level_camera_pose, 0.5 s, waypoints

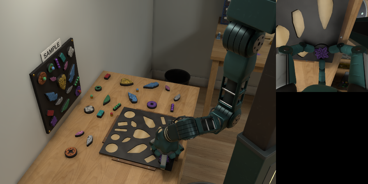R 104 891 716, -3 100 3, 74 4 -67, 44, tips 0 -32 138, 26 15 136, -25 15 136. Base. Camera 906, 0 61 79, 100 0 0
R526723429497600503574504433044t500500500i500500500m500500500 B500500500

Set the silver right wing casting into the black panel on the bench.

R526716429497600503574504433053t500497503i505502504m495502504
